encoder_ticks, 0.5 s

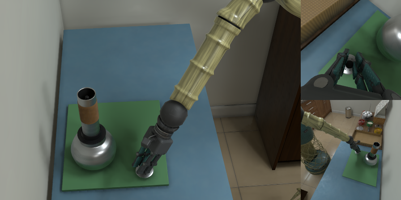R joints 123 -3 32 90 117 17 38, 859 143 56, 40 28 -87, 57 -82 0, 21. Torso joints 639. Camera 740 1063 1317, 7 -70 -71, -99 -10 0
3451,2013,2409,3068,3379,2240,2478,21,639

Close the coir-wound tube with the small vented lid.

3472,2038,2443,3062,3413,2288,2437,13,640
